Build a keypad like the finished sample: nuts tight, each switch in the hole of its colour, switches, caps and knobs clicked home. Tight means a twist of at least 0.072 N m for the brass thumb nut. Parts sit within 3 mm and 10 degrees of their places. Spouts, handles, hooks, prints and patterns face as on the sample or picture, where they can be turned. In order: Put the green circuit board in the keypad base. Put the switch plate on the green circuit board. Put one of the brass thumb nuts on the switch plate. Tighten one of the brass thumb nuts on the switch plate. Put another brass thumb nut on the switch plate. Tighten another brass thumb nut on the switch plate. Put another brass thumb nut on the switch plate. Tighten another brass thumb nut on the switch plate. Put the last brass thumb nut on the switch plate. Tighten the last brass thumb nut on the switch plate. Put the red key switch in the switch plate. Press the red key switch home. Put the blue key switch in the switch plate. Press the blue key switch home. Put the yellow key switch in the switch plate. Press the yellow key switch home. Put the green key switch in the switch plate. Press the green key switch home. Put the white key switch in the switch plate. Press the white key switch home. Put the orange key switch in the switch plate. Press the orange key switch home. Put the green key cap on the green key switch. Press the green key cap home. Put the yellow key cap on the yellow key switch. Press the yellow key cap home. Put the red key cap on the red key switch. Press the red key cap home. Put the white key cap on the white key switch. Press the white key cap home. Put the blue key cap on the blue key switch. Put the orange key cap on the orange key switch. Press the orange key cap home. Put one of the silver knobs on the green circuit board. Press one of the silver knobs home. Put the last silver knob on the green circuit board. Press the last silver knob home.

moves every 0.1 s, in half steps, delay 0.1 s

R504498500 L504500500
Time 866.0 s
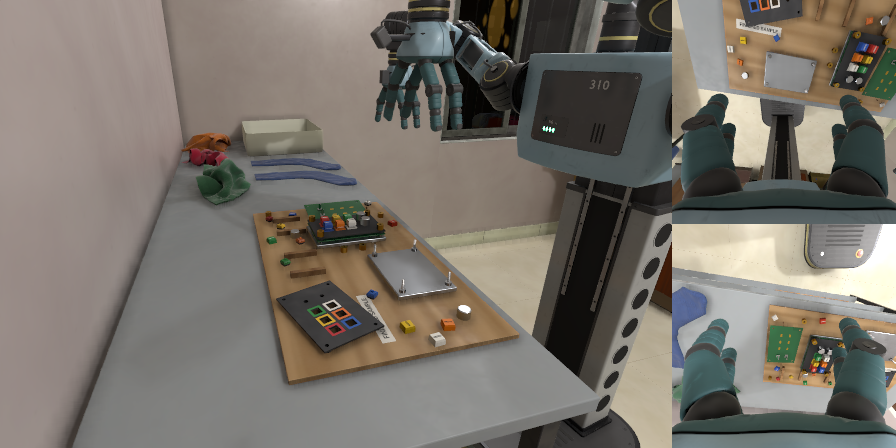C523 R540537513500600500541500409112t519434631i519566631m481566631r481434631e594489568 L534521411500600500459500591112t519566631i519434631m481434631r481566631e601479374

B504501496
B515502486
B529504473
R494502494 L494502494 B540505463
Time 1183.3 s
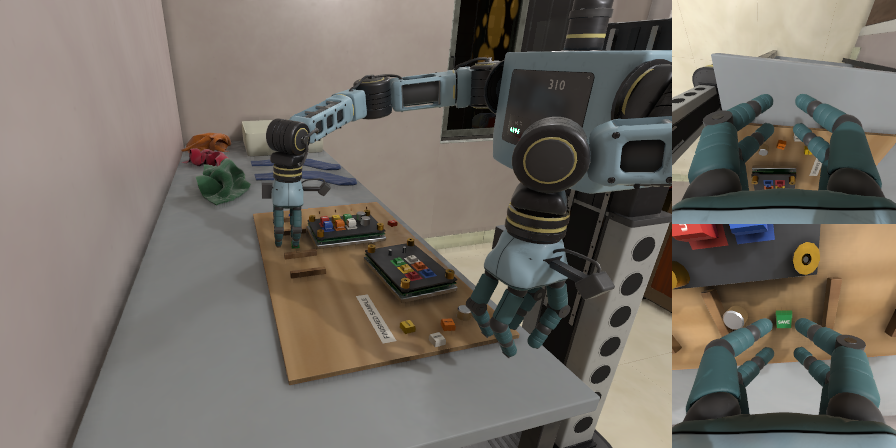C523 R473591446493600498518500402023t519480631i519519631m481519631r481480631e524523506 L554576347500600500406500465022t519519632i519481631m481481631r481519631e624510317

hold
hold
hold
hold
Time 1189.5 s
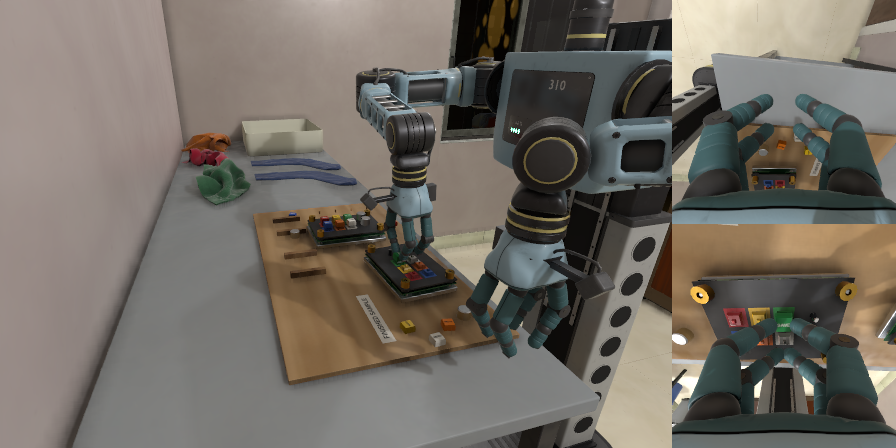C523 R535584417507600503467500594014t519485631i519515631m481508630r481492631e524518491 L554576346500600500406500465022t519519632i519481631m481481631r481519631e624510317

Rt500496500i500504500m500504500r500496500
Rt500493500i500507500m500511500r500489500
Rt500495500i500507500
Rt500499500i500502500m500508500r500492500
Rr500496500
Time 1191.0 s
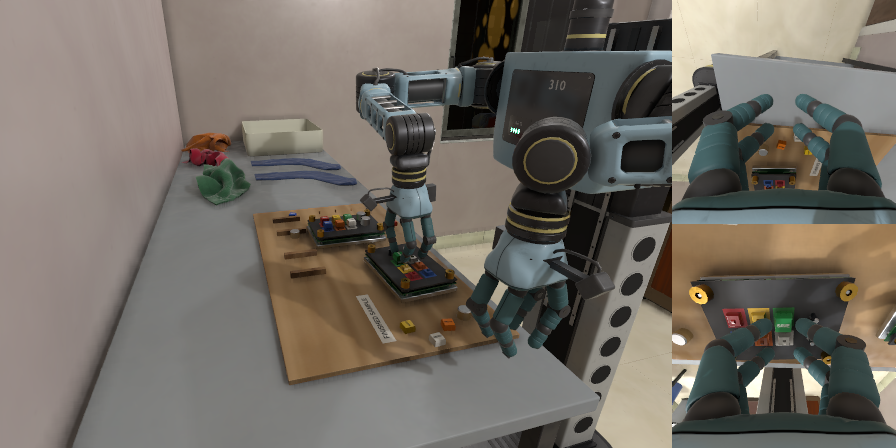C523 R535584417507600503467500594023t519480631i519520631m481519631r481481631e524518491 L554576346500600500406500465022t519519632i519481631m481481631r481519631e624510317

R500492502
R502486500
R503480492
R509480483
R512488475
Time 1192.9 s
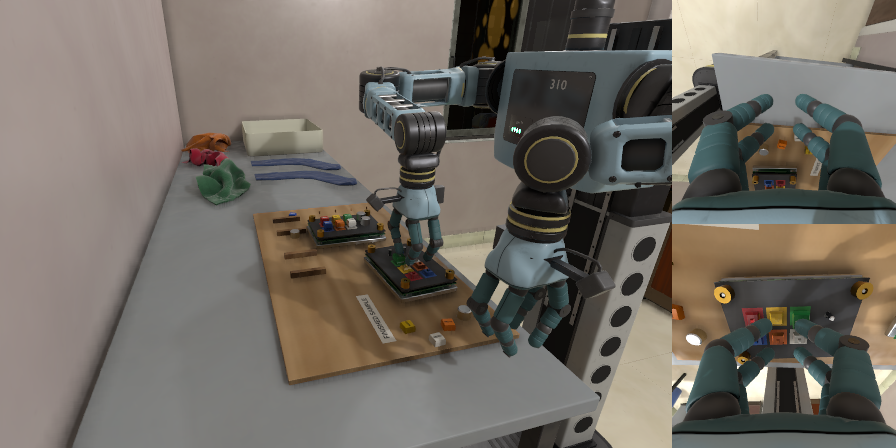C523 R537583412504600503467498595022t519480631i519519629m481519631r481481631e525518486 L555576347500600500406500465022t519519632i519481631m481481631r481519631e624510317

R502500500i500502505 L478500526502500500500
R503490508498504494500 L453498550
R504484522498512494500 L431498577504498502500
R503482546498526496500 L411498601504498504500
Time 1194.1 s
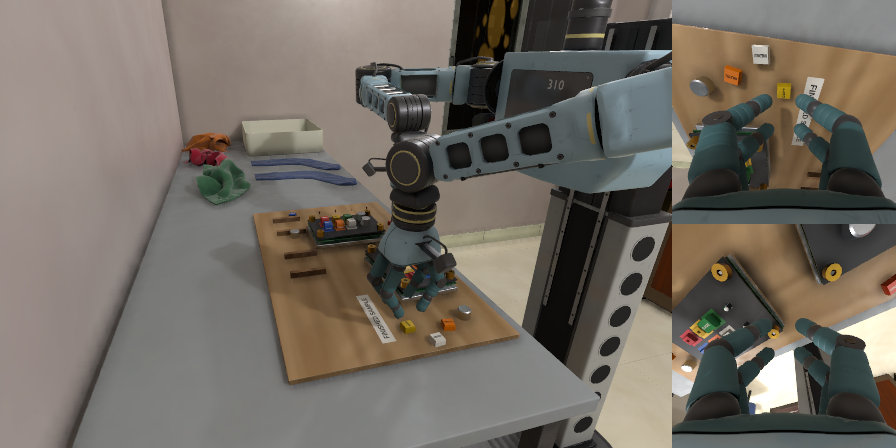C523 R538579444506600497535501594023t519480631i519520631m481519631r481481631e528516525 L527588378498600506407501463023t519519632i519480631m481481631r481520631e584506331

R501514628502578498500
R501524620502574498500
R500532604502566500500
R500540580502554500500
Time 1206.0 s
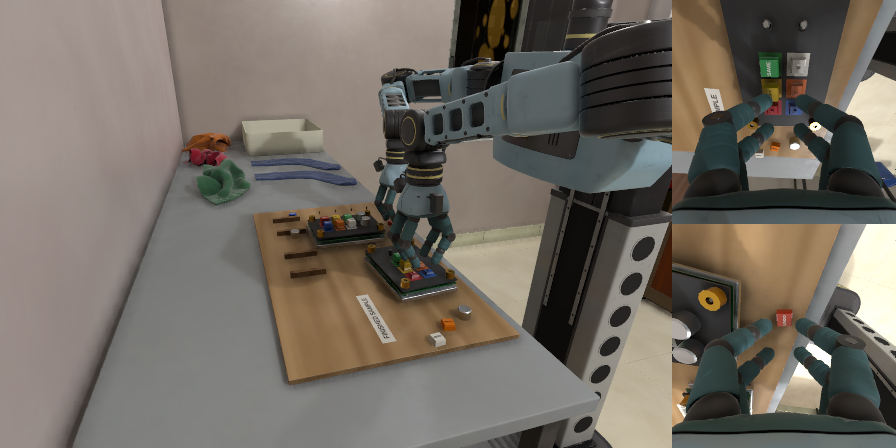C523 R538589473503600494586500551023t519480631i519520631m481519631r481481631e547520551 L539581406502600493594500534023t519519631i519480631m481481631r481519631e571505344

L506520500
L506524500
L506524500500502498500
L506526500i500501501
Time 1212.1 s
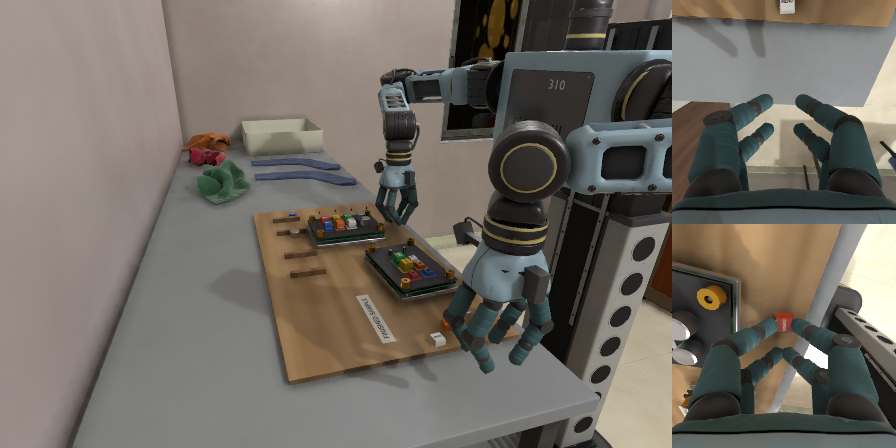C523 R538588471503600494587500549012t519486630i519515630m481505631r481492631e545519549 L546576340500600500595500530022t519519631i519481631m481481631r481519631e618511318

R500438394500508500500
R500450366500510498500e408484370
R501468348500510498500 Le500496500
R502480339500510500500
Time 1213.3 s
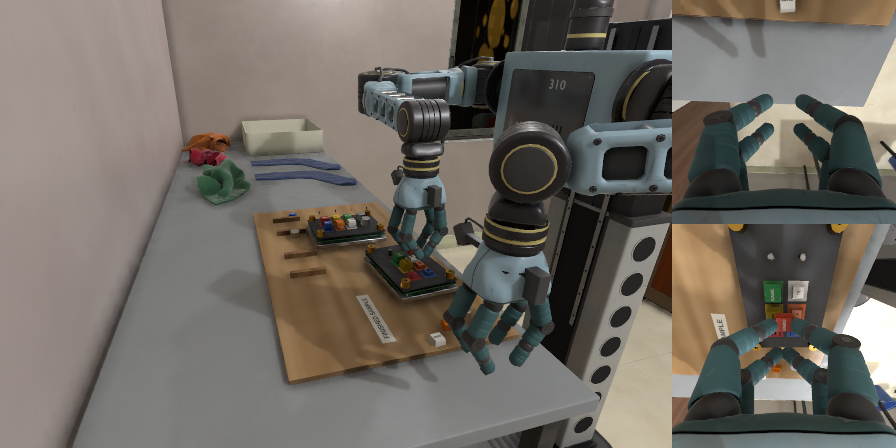C523 R537578403503600495594499535012t519486630i519515630m481505631r481492631e526518481 L546577340500600500596500530022t519519631i519481631m481481631r481519631e618510318

R500520466496502500500
R499518486496502500500
R498514498
R498510502
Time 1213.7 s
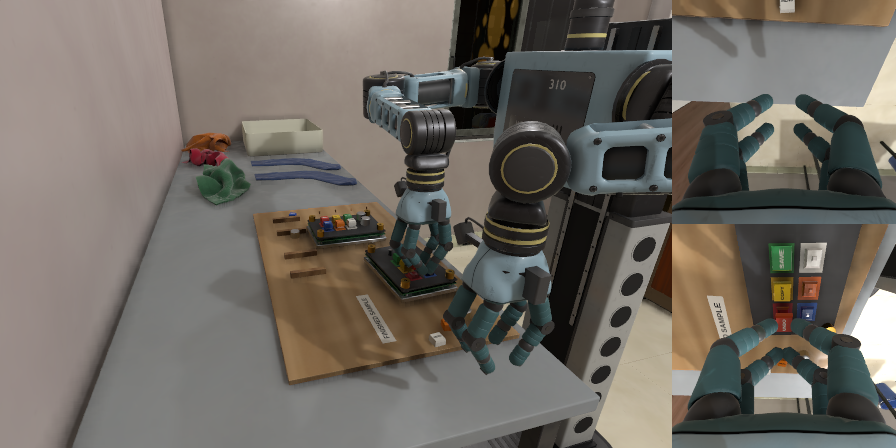C523 R537581398503600494594499534012t519486630i519515630m481505631r481492631e527520477 L546577340500600500596500530022t519519631i519481631m481481631r481519631e618510318

R500506504
R500504504
hold
hold
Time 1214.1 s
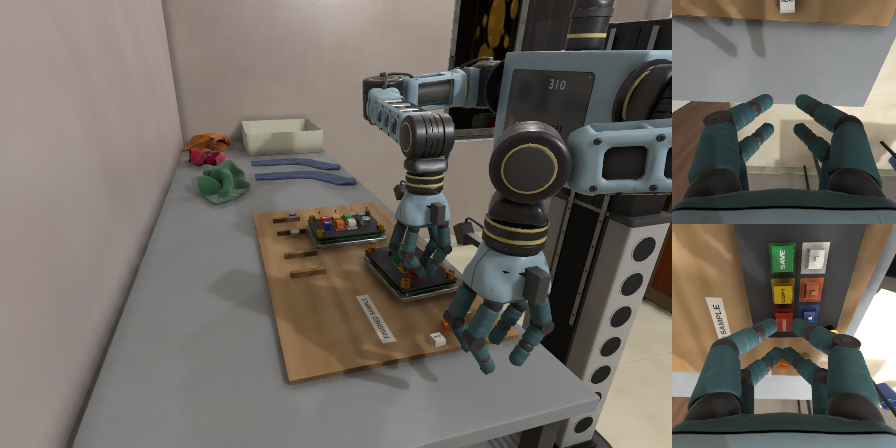C523 R537582398503600493594499534012t519486630i519515630m481505631r481492631e527520478 L546577340500600500595500530022t519519631i519481631m481481631r481519631e618510318

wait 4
R502498504
hold
hold
hold
R500502502
R500504502500498500500
R500506502
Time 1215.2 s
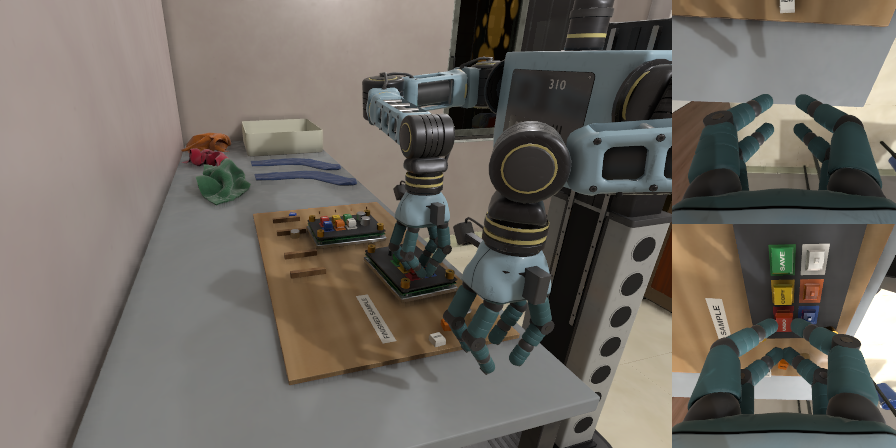C523 R537583398503600493594499534012t519486630i519515630m481505631r481492631e527520478 L546577340500600500595500530022t519519631i519481631m481481631r481519631e618510318

hold
R502504504
R502504504
hold
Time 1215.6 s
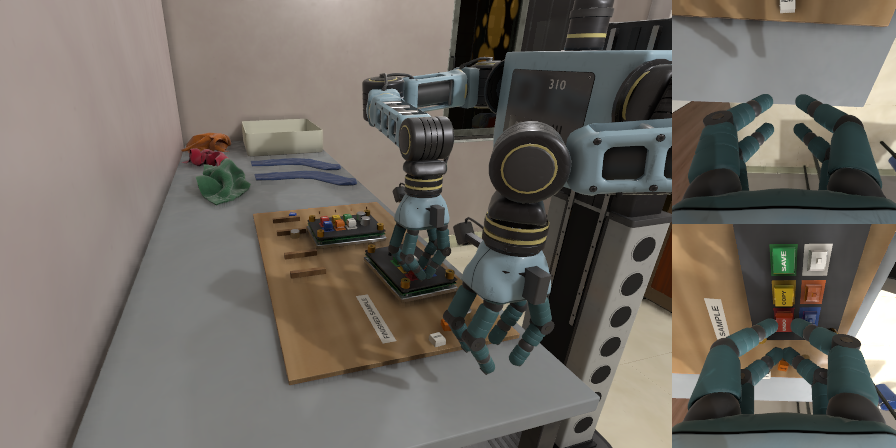C523 R537583398503600494594499534012t519486630i519515630m481505631r481492631e527521478 L546577340500600500595500530022t519519631i519481631m481481631r481519631e618510318

hold
hold
Rt500502500m500496498r500504499
Rt500501500i500499500m500498500r500501500
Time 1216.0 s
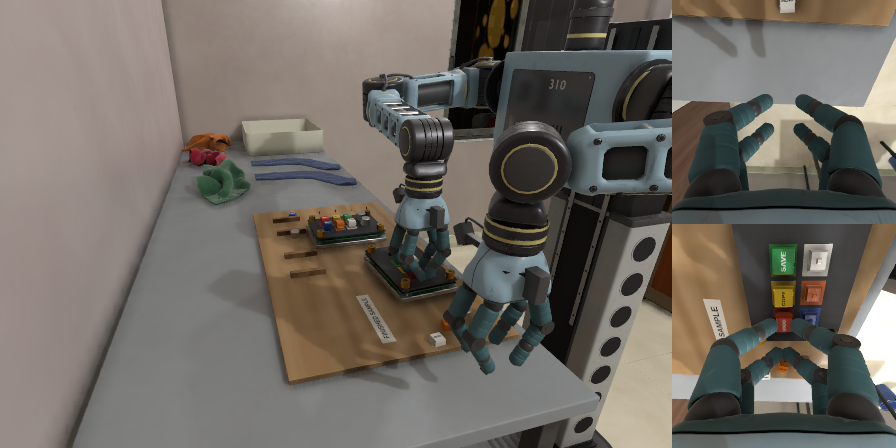C523 R537584398503600494594499534012t519486631i519514630m481505631r481492631e527521478 L546577340500600500595500530022t519519631i519481631m481481631r481519631e618510318

Rt500499500i500501500m500501500r500499500
Rt500497500i500504500m500503500r500497500
Rt500495500i500505500m500505500r500495500
Rt500493500i500507500m500513500r500490500
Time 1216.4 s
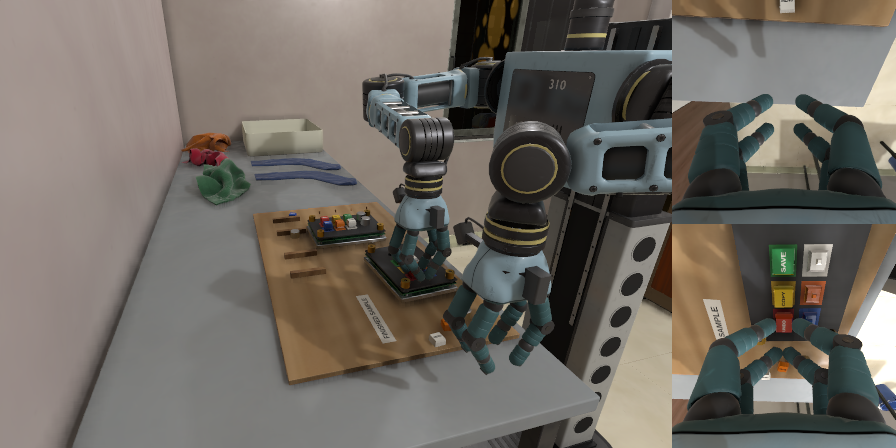C523 R537584398503600494594499534018t519483631i519518631m481507631r481489631e527521478 L546577340500600500596500530022t519519631i519481631m481481631r481519631e618510318

Rt500498500i500502500m500512500
hold
hold
hold
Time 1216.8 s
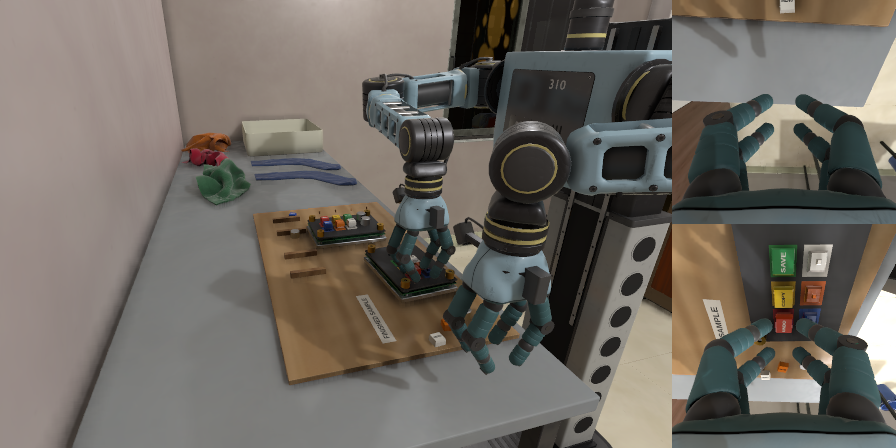C523 R537584398503600494594499534023t519481631i519520631m481519631r481481631e527521478 L546577340500600500596500530022t519519631i519481631m481481631r481519631e618510318

R502492502
R500486500
R492480497
R481482493
R475488490500500502500
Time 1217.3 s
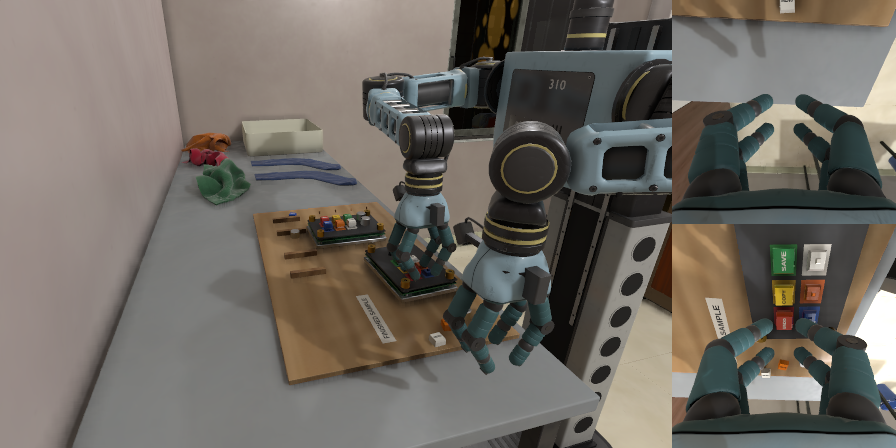C523 R536582398503600494594499534023t519481631i519520631m481519631r481481631e527520477 L546577340500600500595500530022t519519631i519481631m481481631r481519631e618510318

R473498490
R481508493
R492516497
R498518500
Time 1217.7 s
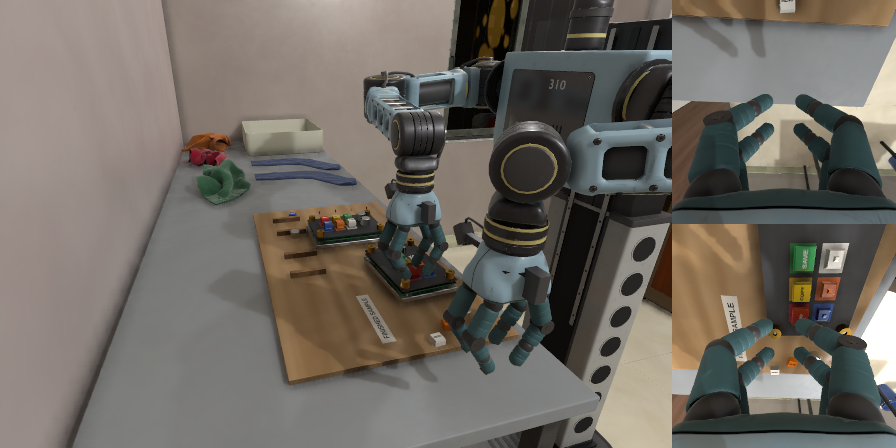C523 R532582396502600494594500534023t519481631i519520631m481519631r481481631e528520476 L546577340500600500595500530022t519519631i519481631m481481631r481519631e618510318

R500520502i500500501
R500520502
R498522500i500502502
Ri500503503
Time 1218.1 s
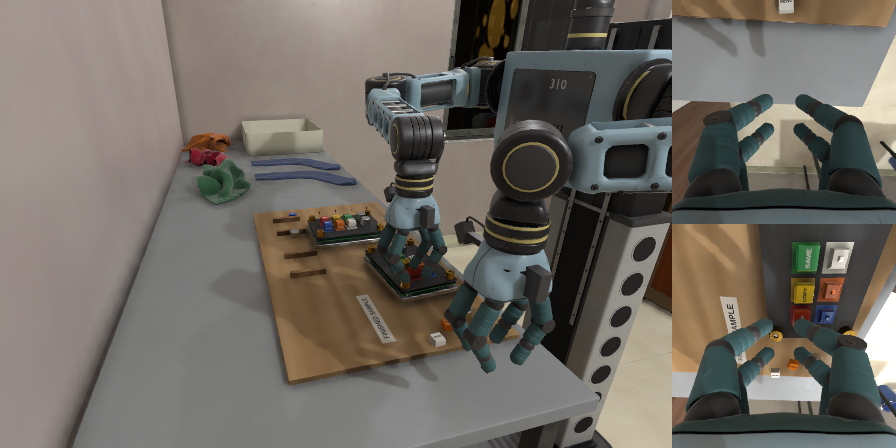C523 R533583396503600495594499534020t519481631i519517629m481519631r481481631e528521475 L546576340500600500595500530022t519519631i519481631m481481631r481519631e618510318

Ri500504504
hold
Ri500505505
hold
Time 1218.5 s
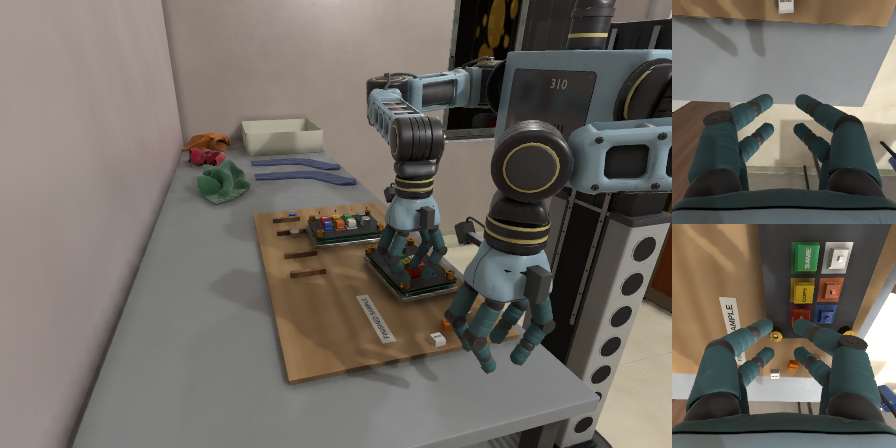C523 R532583396503600495594499534020t519481631i519517629m481519631r481481631e528521475 L546576340500600500595500530022t519519631i519481631m481481631r481519631e618510318

Ri500506505
R498512502i500506505
R498498502i500507505
R495488508494494502500i500507505 L495500512
R489484519496486500500i500507504 L490498533498498500500
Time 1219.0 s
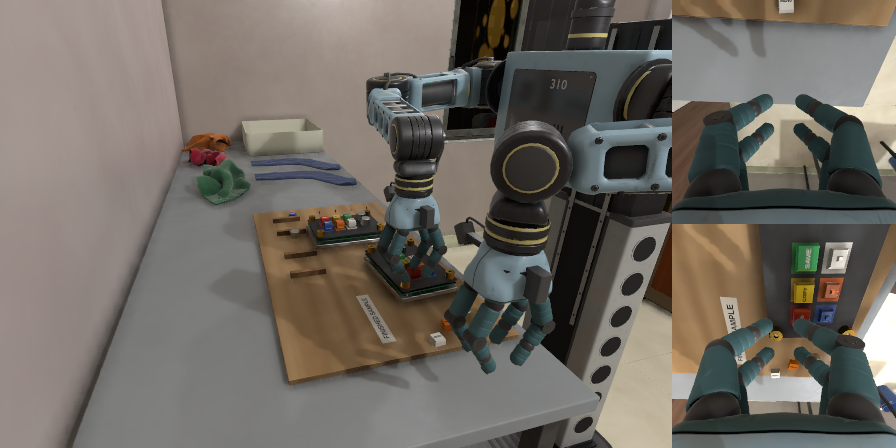C523 R532582396503600495594499534022t519481631i519519632m481519631r481481631e528520475 L546577340500600500595500530022t519519631i519481631m481481631r481519631e618510318

R481482542496470500500 L485498563496496500500
R471482566498450500500i500501500 L477498594494494498500
R458486589498434500500i500497498 L474514608494494498500e411482521
R448490606500422500500i500496497 L473540602494494498500
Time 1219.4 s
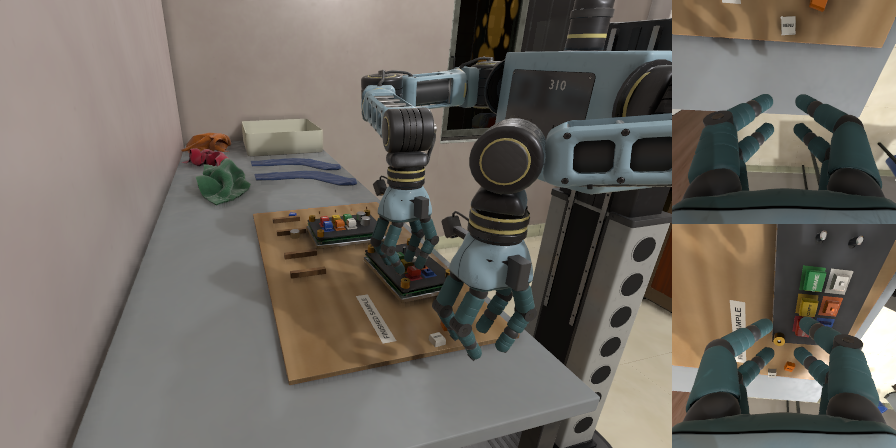C523 R528579403504600494586500552027t519481631i519524634m481519631r481481631e525519485 L543577350501600497595500532022t519519631i519481631m481481631r481519631e608508319

R440494617500414500500 L480558578494496498500
R437496621500410500500i500498498 L489564547496496498500
R437496623500410500500 L498552522
R435498623500410500500 L501536508
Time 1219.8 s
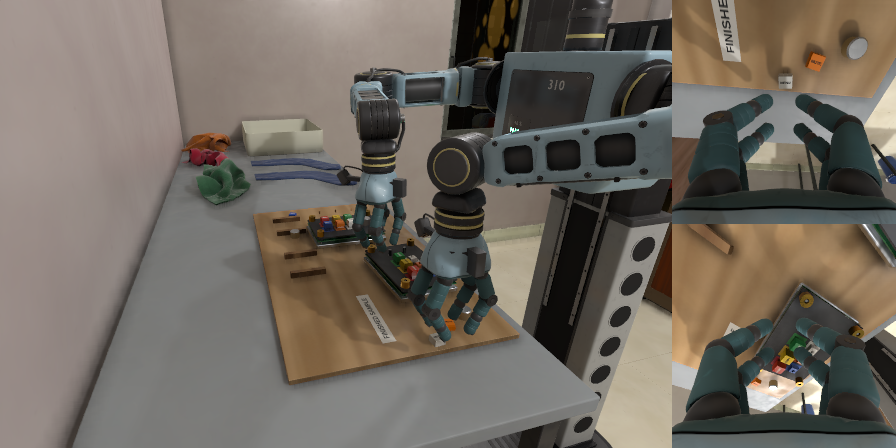C523 R518579422506600496552501586023t519481631i519520631m481519631r481481631e524518502 L540586362503600494594500534022t519519631i519481631m481481631r481519631e598509323

R433498625502410500500
R431500625502408500500 L502508502
R427500626502408500500
R427500626502408500500
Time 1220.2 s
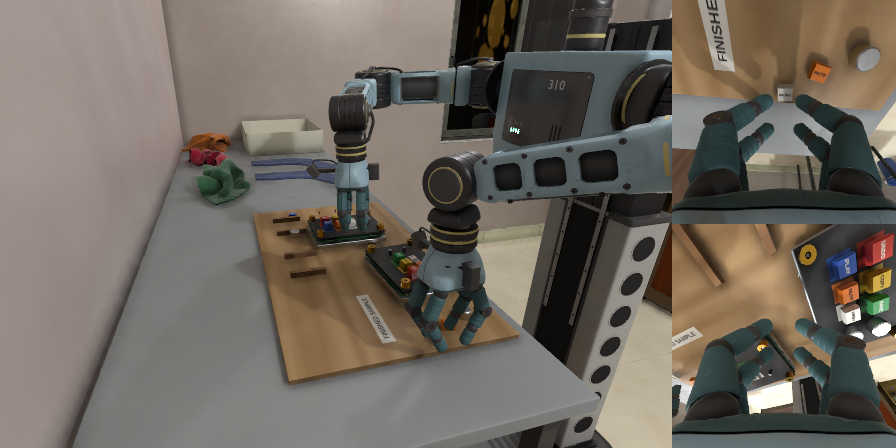C523 R507578442507600499502500600022t519481631i519519631m481519631r481481631e526518518 L540589362503600494594500535022t519519631i519481631m481481631r481519631e597510323

R425500624500408500500
R423500624500408500500
R421502622500408500500
R421504622500410500500
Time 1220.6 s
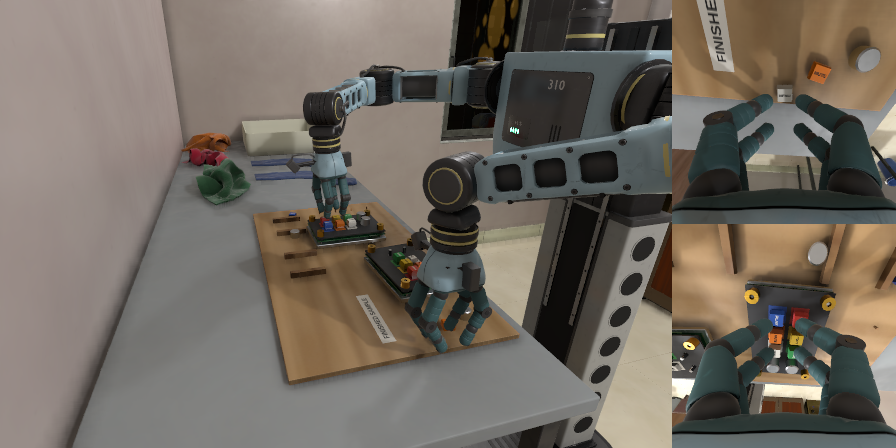C523 R495578463506600503452501588022t519481631i519519631m481519631r481481631e530517529 L540589363502600494594500535022t519519631i519481631m481481631r481519631e597510323

R420510618502410502500
R420514616502410502500
R424522608500414502500
R433530593500422500500e505500508
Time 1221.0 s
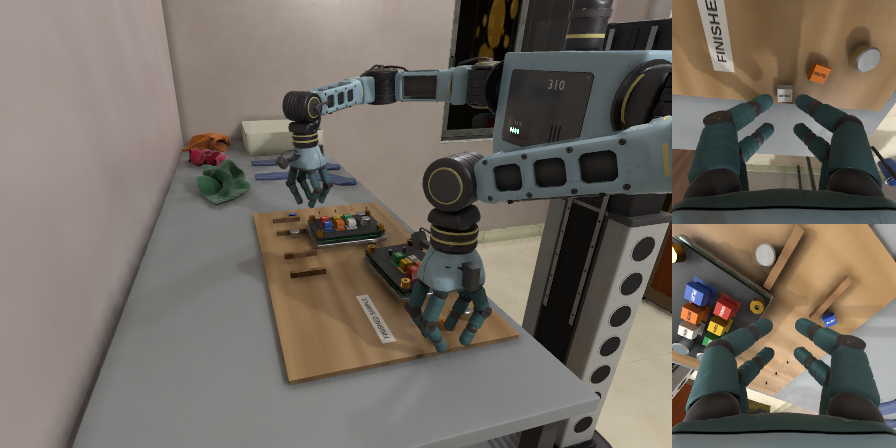C523 R481580483504600506415500553022t519481631i519519631m481519631r481481631e533518534 L540589363502600494594500535022t519519631i519481631m481481631r481519631e597510323

R449538570500436500500e500506500
R467540545502450502500
R482536523500466502500
R493524511 L502498500
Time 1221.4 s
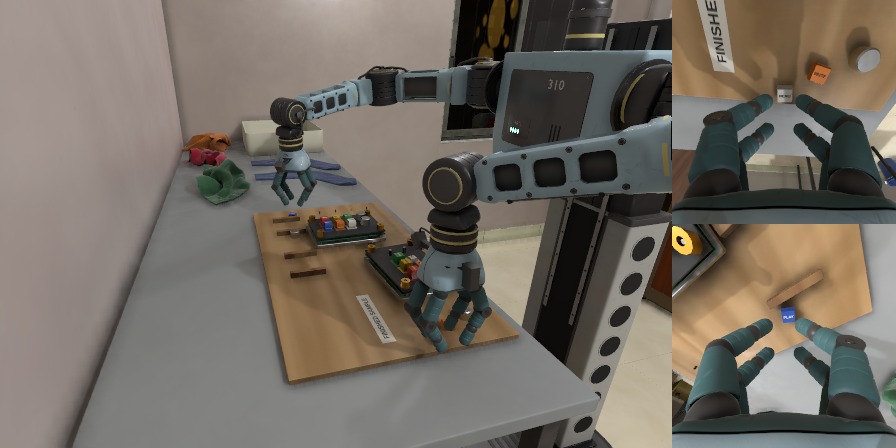C523 R473586494502600507402501520022t519481631i519519631m481519631r481481631e533519535 L540589363502600494594500535022t519519631i519481631m481481631r481519631e597510323

R498514504
hold
hold
hold
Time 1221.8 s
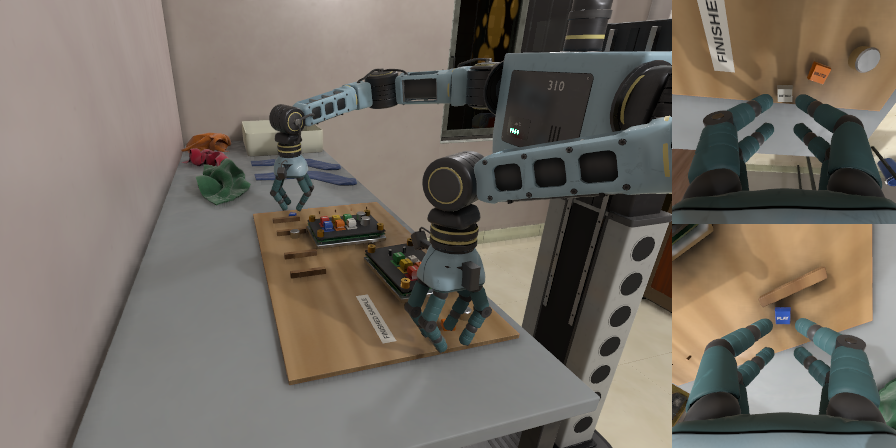C523 R472589495501600507401500515022t519481631i519519631m481519631r481481631e533520535 L540589363502600494594500535022t519519631i519481631m481481631r481519631e597510323

hold
hold
R504498498
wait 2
R502498498
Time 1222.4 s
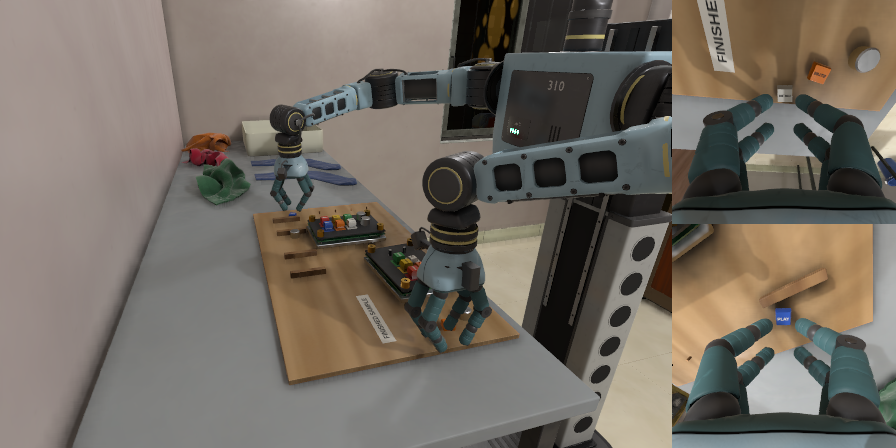C523 R472589495501600507401500515022t519481631i519519631m481519631r481481631e533520535 L540589363502600494594500535022t519519631i519481631m481481631r481519631e597510323

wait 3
L504504500500498500500
L504510500498496500500
L504514500
L504514500
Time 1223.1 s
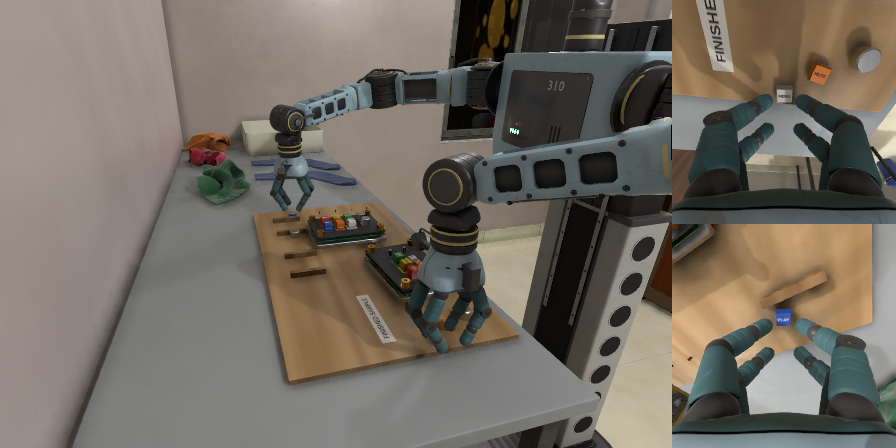C523 R472589495501600507401500515022t519481631i519519631m481519631r481481631e533520535 L540590363503600493593500536022t519519631i519481631m481481631r481519631e597511323

L502512500
L502510500
L502506500
hold
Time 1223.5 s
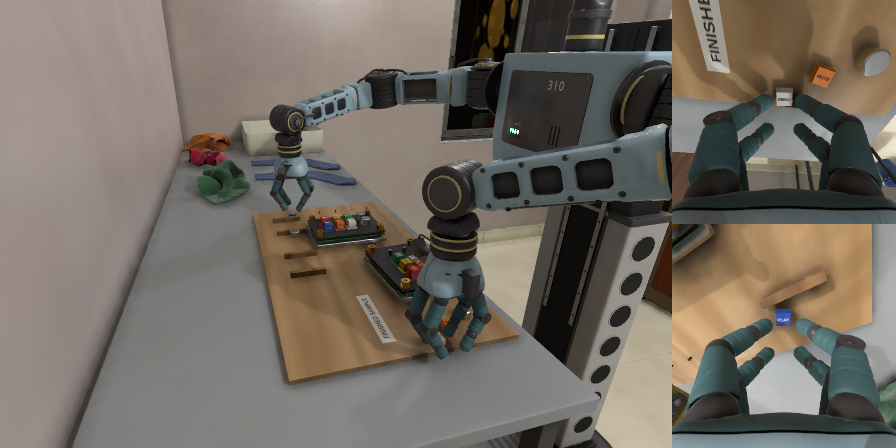C523 R472589495501600507401500515022t519481631i519519631m481519631r481481631e533520535 L540592362503600493593500536022t519519631i519481631m481481631r481519631e596511323

hold
hold
Lt500496500i500505500m500505500r500495500
hold
Lt500496500i500505500m500505500r500495500
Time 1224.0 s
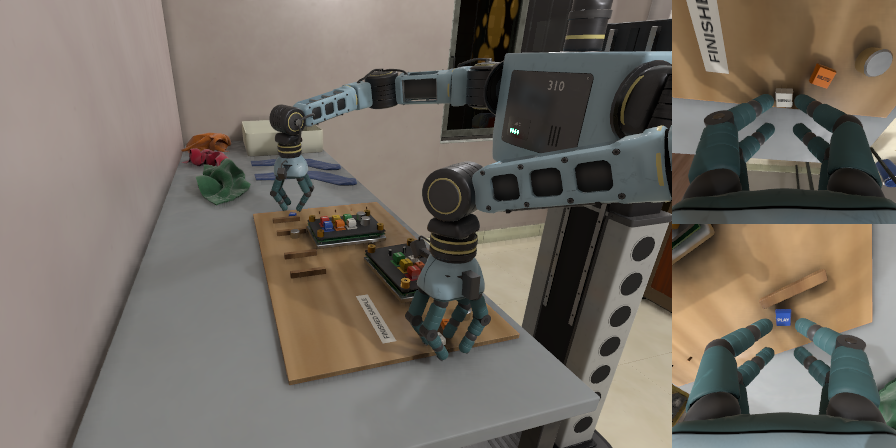C523 R472589495501600507401500515022t519481631i519519631m481519631r481481631e533520535 L540593362503600493593500536016t519517631i519484631m481484631r481516631e597512323

Lt500496500i500506500m500505500r500495500
Lt500496500i500506500m500505500r500495500
Lt500501500i500500499m500505500r500495500
Li500500499m500505500r500495500
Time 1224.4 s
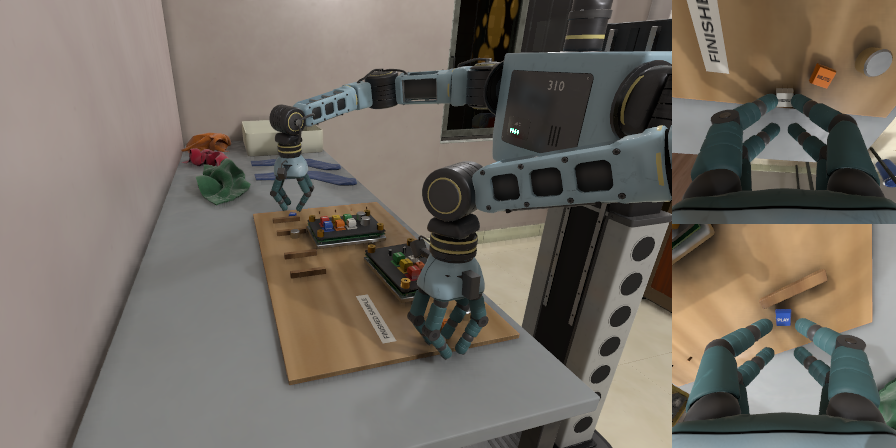C523 R472589495501600507401500515022t519481631i519519631m481519631r481481631e533520535 L540592362503600493593500536013t519515631i519486632m481489631r481511631e597511323

Lm500505500r500495500
Lm500505500r500495500
Lt500496499i500506498m500504498r500496498
Li500507497m500504497r500496497
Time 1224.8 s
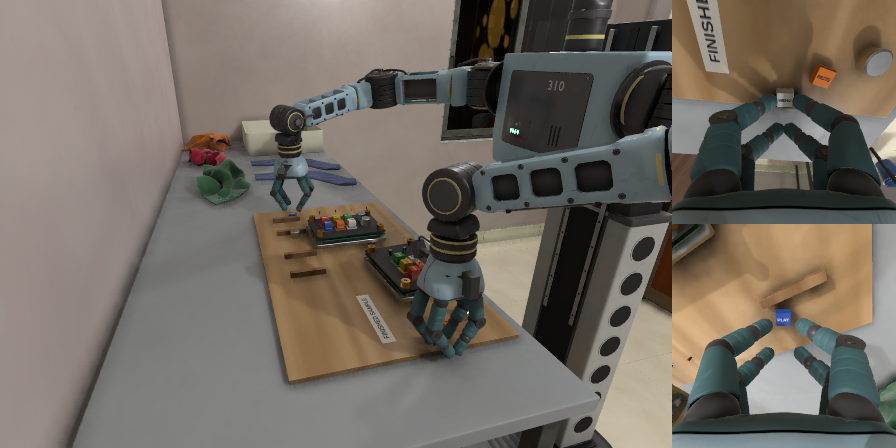C523 R472589495501600507401500515022t519481631i519519631m481519631r481481631e533520535 L540593362503600493593500536013t519516631i519486631m481493631r481507631e597512323

Lt500495499i500507498m500505497r500495497
hold
hold
L502484502500492502500
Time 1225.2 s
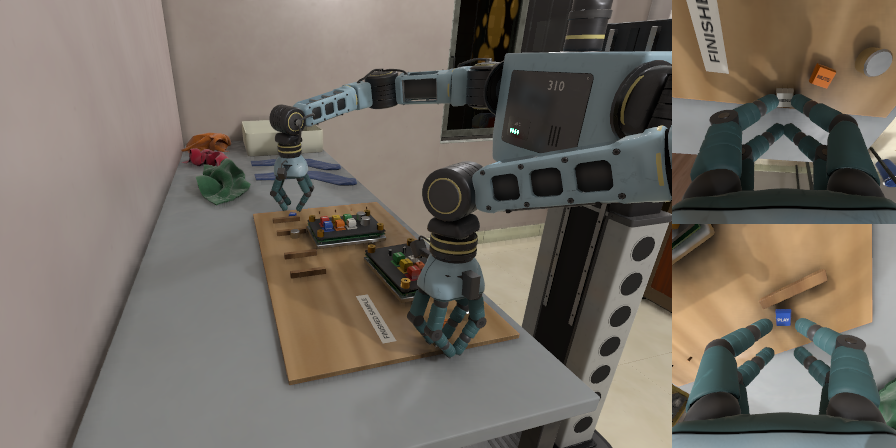C523 R472589495501600507401500515022t519481631i519519631m481519631r481481631e533520535 L540592362503600493593500536012t519515631i519487631m481494630r481506630e597512323

L504466506500482502500
L507448520500464500500
L509436539502448500500e487472509
L509438568502430500500
